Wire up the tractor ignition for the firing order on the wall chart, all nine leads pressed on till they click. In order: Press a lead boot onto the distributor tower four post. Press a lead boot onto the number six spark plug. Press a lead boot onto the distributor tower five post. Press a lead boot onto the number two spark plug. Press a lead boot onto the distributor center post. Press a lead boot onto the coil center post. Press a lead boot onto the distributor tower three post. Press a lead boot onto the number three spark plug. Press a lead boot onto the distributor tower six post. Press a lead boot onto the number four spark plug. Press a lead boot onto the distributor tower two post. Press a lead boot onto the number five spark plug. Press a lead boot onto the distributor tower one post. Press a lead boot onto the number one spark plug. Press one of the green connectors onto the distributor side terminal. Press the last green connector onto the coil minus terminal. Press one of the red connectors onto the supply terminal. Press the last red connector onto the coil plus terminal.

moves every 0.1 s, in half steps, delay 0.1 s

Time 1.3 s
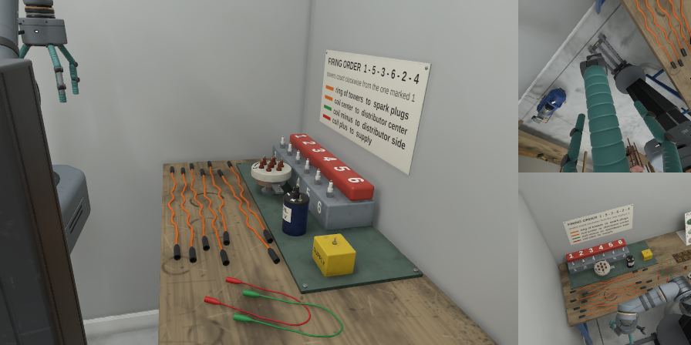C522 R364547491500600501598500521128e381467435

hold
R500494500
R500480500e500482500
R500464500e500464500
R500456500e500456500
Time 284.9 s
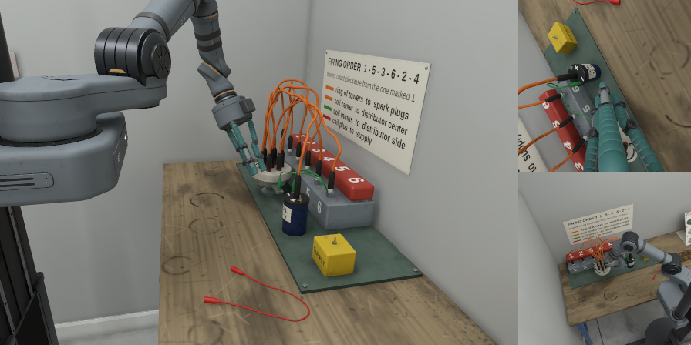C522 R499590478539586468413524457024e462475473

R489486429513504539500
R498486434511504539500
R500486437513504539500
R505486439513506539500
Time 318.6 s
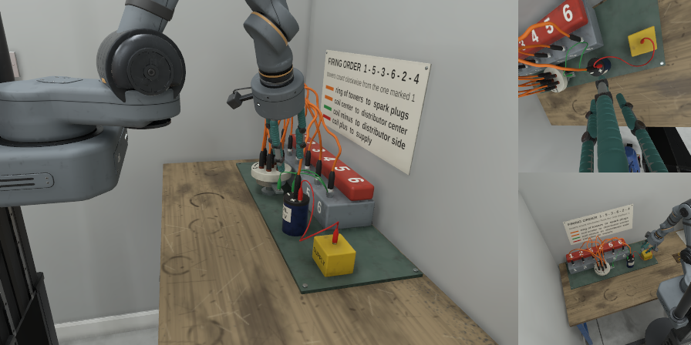C522 R517567441516590541564522426050e481448396

done
